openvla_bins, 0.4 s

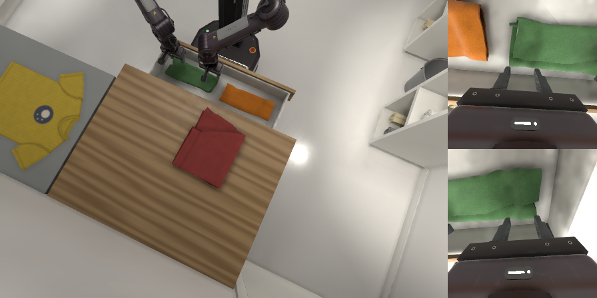R -238 -467 1343, 6 8 100, -91 -41 8, 51. L -54 -388 1329, 5 8 100, -91 -41 8, 50. Base. Camera 2011, 0 -19 -98

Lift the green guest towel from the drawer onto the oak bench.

129 132 156 129 128 128 118 129 132 156 130 129 128 116 128 128 128
